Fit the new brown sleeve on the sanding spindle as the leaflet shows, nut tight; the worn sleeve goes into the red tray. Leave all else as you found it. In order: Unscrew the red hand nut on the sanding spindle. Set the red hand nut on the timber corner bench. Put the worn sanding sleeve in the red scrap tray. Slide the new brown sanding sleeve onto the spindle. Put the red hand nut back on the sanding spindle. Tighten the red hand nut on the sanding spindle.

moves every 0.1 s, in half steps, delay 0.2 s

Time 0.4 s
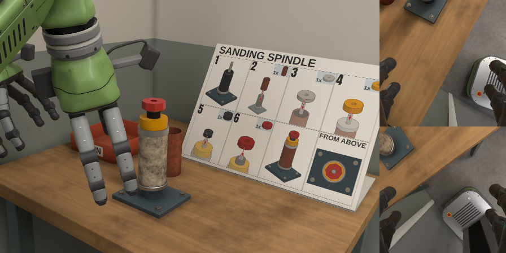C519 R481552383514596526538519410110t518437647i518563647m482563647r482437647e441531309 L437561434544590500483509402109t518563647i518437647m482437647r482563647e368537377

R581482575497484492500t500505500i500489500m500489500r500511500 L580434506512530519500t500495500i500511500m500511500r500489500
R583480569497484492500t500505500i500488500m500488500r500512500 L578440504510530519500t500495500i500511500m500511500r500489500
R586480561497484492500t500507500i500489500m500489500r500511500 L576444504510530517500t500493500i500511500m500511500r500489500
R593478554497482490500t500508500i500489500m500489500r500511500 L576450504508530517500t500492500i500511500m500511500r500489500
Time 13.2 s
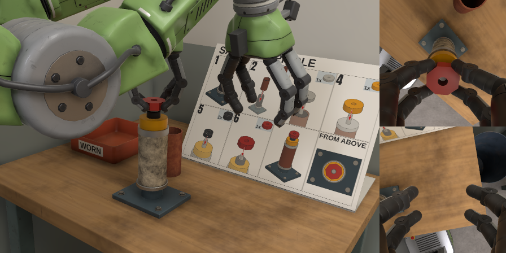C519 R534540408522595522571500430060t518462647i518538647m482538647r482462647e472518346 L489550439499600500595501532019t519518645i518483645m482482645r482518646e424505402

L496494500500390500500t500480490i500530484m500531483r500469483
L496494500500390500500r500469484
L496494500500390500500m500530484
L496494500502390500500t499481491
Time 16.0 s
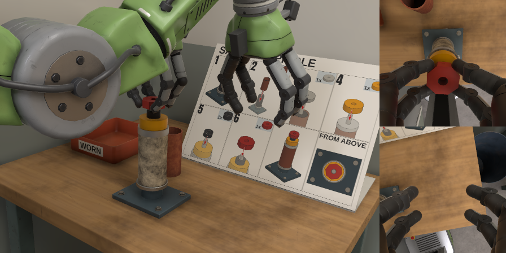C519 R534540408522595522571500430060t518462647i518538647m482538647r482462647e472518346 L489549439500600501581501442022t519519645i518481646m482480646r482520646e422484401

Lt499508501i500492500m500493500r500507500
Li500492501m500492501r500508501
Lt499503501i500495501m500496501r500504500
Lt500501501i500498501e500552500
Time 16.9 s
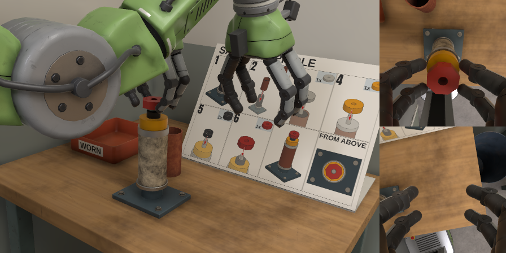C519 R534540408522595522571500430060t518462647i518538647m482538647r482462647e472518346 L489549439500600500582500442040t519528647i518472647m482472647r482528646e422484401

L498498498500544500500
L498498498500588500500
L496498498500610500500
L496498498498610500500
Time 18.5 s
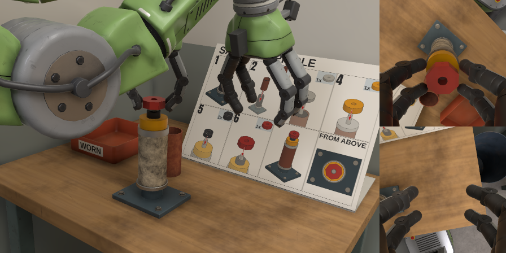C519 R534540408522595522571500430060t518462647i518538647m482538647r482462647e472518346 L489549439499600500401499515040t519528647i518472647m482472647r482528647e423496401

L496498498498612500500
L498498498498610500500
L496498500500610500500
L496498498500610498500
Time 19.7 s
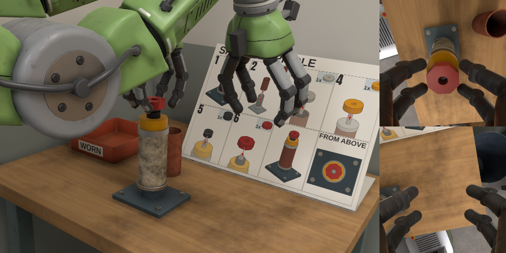C519 R534540408522595522571500430060t518462647i518538647m482538647r482462647e472518346 L490549439500600500582500557039t519527647i518472647m482473647r482528647e424503401

L496498500500566500500t500493498i500510497m500510497r500490497
L496498498500526500500t500487495i500521492m500520492r500479491
Lt500480490i500531484m500530484r500469483
L496496498500500500500
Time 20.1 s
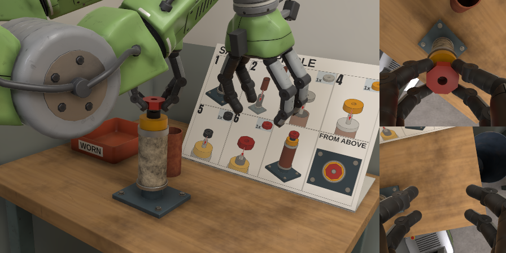C519 R534540408522595522571500430060t518462647i518538647m482538647r482462647e472518346 L489549439500600500599500511021t519518646i518481646m482482645r482518646e424504401

Lt499481491
L496494498500492500500t499481491i500529485m500529486r500470485
L496494498500456498500t499480490i500530484m500529485r500470484
L496494498500416498500
L496494498500394500500
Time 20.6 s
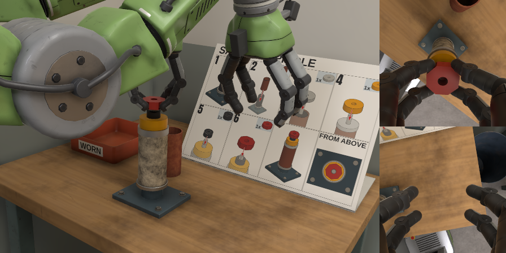C519 R534540408521595522571500430060t518462647i518538647m482538647r482462647e472518346 L489549439499600500599500516018t519517645i518483645m482483645r482517645e423504401

L498494498500390500500
L496494498500388500500
L496494498500388500500
L496494498500388500500
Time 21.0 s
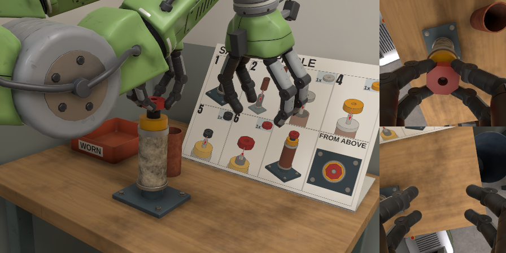C519 R534540408522595522571500430060t518462647i518538647m482538647r482462647e472518346 L489549439500600500562500578018t519517645i518483645m482483645r482517645e423501401

L496494498500390500500
L496494498500390500500
L496494498502390500500
L496494498502390500500
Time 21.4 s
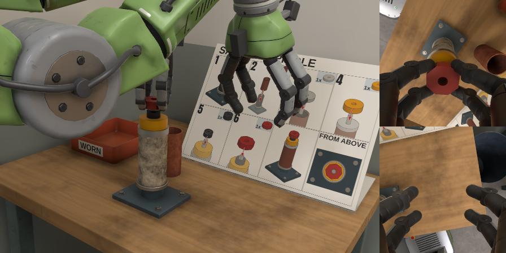C519 R534540408521595522571500430060t518462647i518538647m482538647r482462647e472518346 L489549439499600500488500599018t519517645i518483645m482483645r482517645e423498401

L496494498500388500500
L496494498500388498500
L496494498500390500500
L496494498500390500500
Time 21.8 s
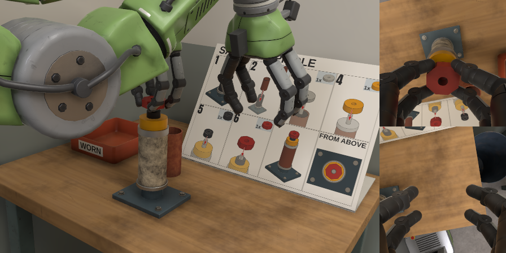C519 R534540408522595522571500430060t518462647i518538647m482538647r482462647e472518346 L489549439499600499420500560018t519517645i518483645m482483645r482517645e422493401

L496494498500390500500
L496494498502390500500
L496494498500390500500
L496494498500388500500
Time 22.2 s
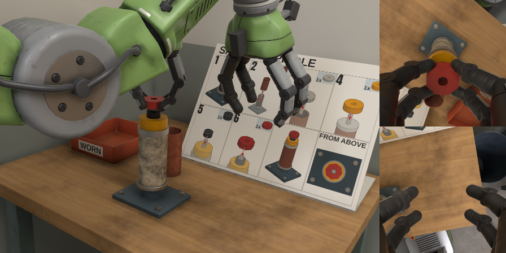C519 R534540408522595522571500430060t518462647i518538647m482538647r482462647e472518346 L489549439500600499401500486018t519517645i518483645m482483645r482517645e422488401

L496494498500388500500
L496494498502390500500
L496494498502390500500
L496494498500390500500
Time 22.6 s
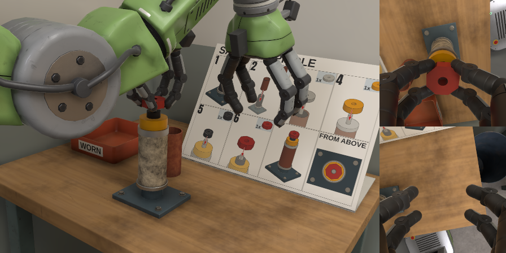C519 R534540408522595522571500430060t518462647i518538647m482538647r482462647e472518346 L489549439500600499441499419018t519517645i518483645m482483645r482517645e422484401

L496494498500390498500i501530484m501530484r501470484
L496494498500390498500
L498494498500388500500t499485493i501523489m501523489r501476489
L498494498500388500500t500495498i500509497m500508497r500492497
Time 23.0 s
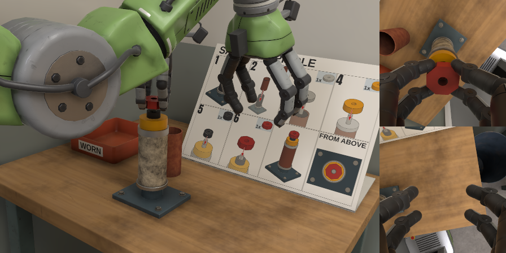C519 R534540408521595522571500430060t518462647i518538647m482538647r482462647e472518346 L489549439501600500515500401018t519517645i518483645m482483645r482517645e421485400

L498494498500396500500t500501500i500499500m500499500r500501500
L496494498500432500500t500501500r500501500
Lt500501500i500499500m500499500r500501500
Lt500502500i500499500m500499500r500502500
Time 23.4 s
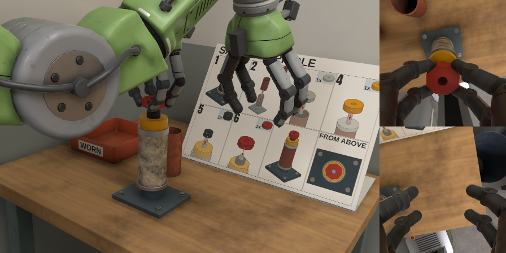C519 R534540408522595522571500430060t518462647i518538647m482538647r482462647e472518346 L489549439500600500579500438022t519518645i518481646m482481645r482519646e422484400

Lt500506500i500495500m500495500r500506500
L496498498t499507500i500493500m500493500r500508500
Lt499506501i500492501m500493501r500507501
L496500498500506500500i500496501m500496501r500503501e504508502
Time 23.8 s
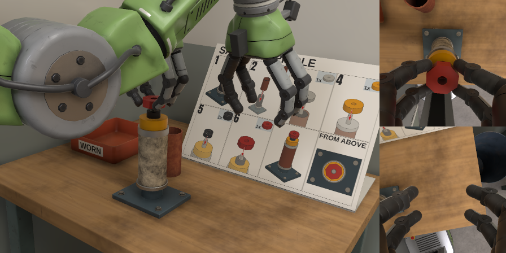C519 R534540408522595522571500430060t518462647i518538647m482538647r482462647e472518346 L489548439500600500581500442030t519523645i518477646m482477646r482523646e422484400

L496500500500544500500
L496500500500584500500
L496498500502606500500
L494498497502610500500
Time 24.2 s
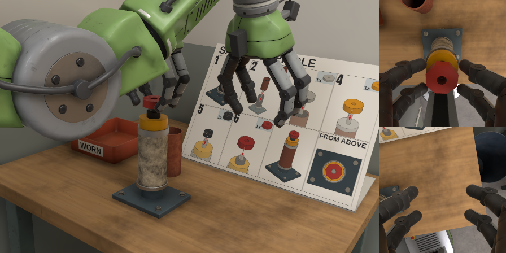C519 R534540408522595522571500430060t518462647i518538647m482538647r482462647e472519346 L490548439500600500568500427040t518527646i518472647m482472646r482528647e422486401

L494498497500612500500
L496498498500610500500
L496500500500610500500
L496500498500610500500
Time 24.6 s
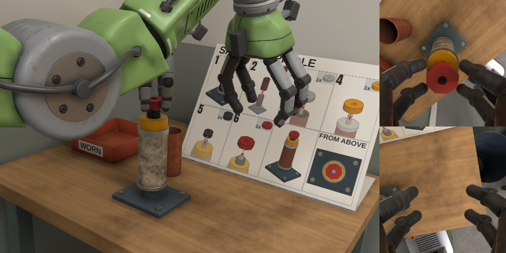C519 R534540408522595522571500430060t518462647i518538647m482538647r482462647e472519346 L489548439500600501496501400040t518527646i518472647m482472646r482527647e422490400

L496498500500610500500
L496498500500612500500
L496498500500610500500
L496500498500610500500
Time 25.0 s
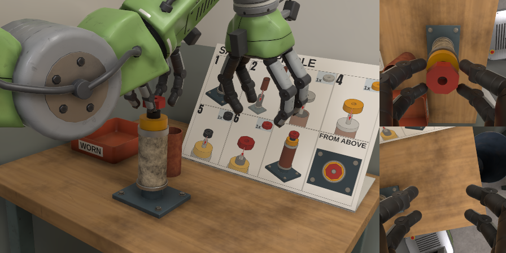C519 R534540408522595522571500430060t518462647i518538647m482538647r482462647e472519346 L489549439501600500426501433040t518527646i518472647m482472646r482527647e422494401

L496498498500610500500
L496498498500610500500
L496498500500610500500
L496498500500610500500
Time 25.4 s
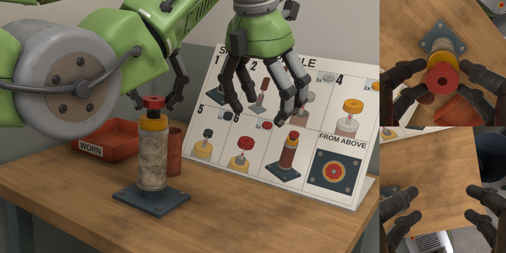C519 R534540408522595522571500430060t518462647i518538647m482538647r482462647e472519346 L489549439501600500400501506040t518527646i518472647m482472646r482527647e422497401

L496498500500610500500
L496498498500612500500
L498498498500612500500
L496498498500610500500
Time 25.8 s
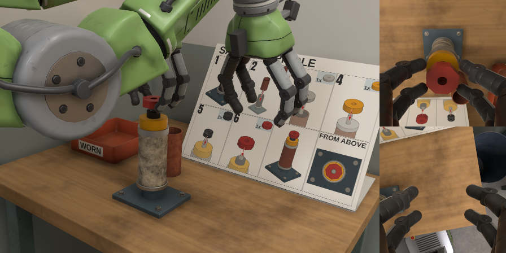C519 R534540408522595522571500430060t518462647i518538647m482538647r482462647e472519346 L489549439500600500434501575040t518527646i518472647m482472646r482527647e423499401

L496498498500610500500
L496498500500610500500
L496498500500610500500
L496498498500610500500
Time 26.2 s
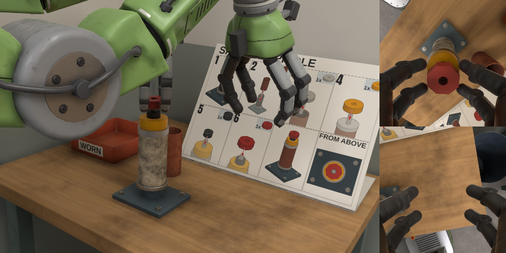C519 R534540408522595522571500430060t518462647i518538647m482538647r482462647e472519346 L489549439500600499508501600040t518527646i518472647m482472646r482527647e423501402

L496498498500610498500
L496500498500610498500t500498500i500503500m500503500r500497500
L496500498500610500500t500492500i500509500m500508500r500491500
L496498498500604500500t500489500i500512500m500512500r500489500
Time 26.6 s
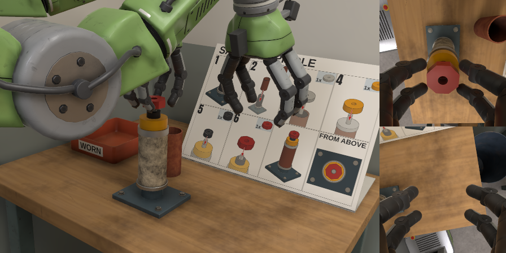C519 R534540408522595522571500430060t518462647i518538647m482538647r482462647e472519346 L489549439500600500577500564040t518527646i518472647m482472646r482527647e424503402

L496496500500566500500t500498500i500505499m500505499r500495499
L496498500500526500500t500492497i500515494m500514495r500485494
Lt500484492i500526487m500524488r500474487
Lt500485494i500522491m500521491r500477490e502514502
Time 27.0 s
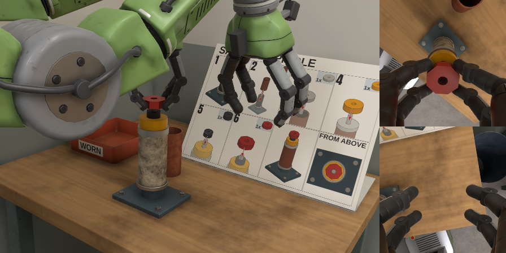C519 R534540408522595522571500430060t518462647i518538647m482538647r482462647e472519346 L489549439499600500599501511024t519520646i518480647m482480646r482520647e424504402

hold
L496494498500492498500
L496496498500456498500i500521491
L496496498500416500500
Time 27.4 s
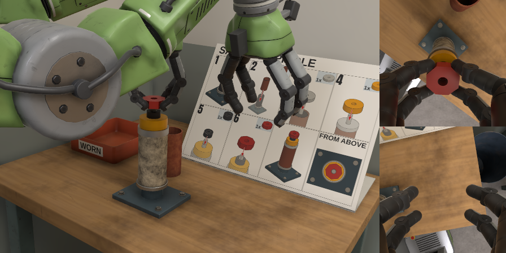C519 R534540408522595522571500430060t518462647i518538647m482538647r482462647e472519346 L489549439499600500599501511019t519518645i518482645m482483645r482518645e424506402

L496494498500394500500
L496496498500390500500t499485493i500524489m500523489r500475488
L496496500500388500500t499482492i500527487m500527487r500472486
L496494498500388500500t499480490i500530484m500530485r500469484
